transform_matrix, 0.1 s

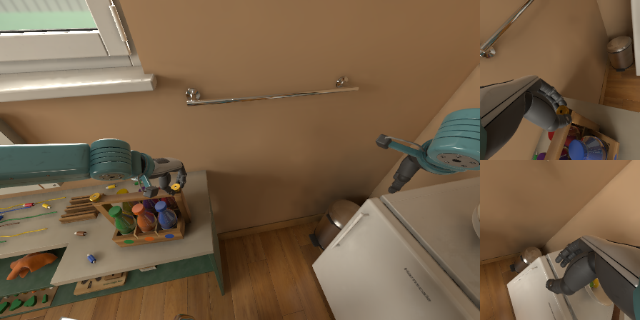R 467 -336 291, 0 0 -100, 77 -64 0, 40, tips 15 20 124, 21 74 126, 4 74 125. L 441 252 201, 0 1 -100, -95 32 1, 17, tips 16 -30 124, 21 -61 125, 4 -62 125. Base. Camera 126 12 644, 72 10 -69, 14 -99 0
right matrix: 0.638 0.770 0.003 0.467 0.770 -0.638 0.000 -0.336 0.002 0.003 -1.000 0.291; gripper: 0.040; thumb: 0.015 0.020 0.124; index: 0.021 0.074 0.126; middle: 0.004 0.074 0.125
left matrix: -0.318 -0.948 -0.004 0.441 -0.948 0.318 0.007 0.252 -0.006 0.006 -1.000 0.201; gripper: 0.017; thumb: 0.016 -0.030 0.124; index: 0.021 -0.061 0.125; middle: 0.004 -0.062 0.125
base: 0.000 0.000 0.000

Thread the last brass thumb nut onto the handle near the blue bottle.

right matrix: 0.638 0.770 0.003 0.468 0.770 -0.638 -0.001 -0.336 0.001 0.003 -1.000 0.291; thumb: 0.015 0.019 0.124; index: 0.021 0.075 0.125; middle: 0.004 0.075 0.125
left matrix: -0.616 -0.788 -0.002 0.439 -0.788 0.616 0.000 0.253 0.001 0.001 -1.000 0.200; gripper: 0.003; thumb: 0.016 -0.044 0.119; index: 0.021 -0.053 0.122; middle: 0.004 -0.056 0.122
